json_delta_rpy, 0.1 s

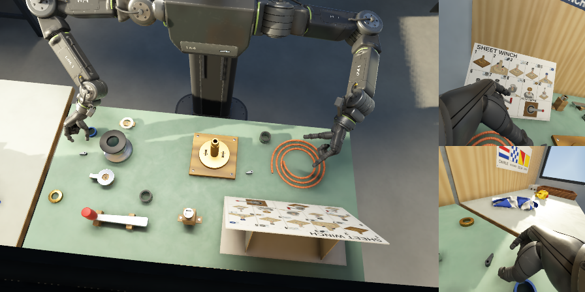R 415 -443 826, 51 12 -85, 23 -97 0, 24, tips 13 14 105, 13 65 105, 5 36 62, -9 34 56, -18 33 50. L 447 352 981, 21 -79 -57, -97 -26 0, 60, tips 13 11 103, 13 -88 104, 5 -37 62, -8 -33 56, -18 -33 50. Camera 840 64 1819, -41 0 -91, -9 100 4

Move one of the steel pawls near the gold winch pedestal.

{"right": {"position": {"x": 4.6, "y": 1.4, "z": -3.6}, "grip": 0.31}}
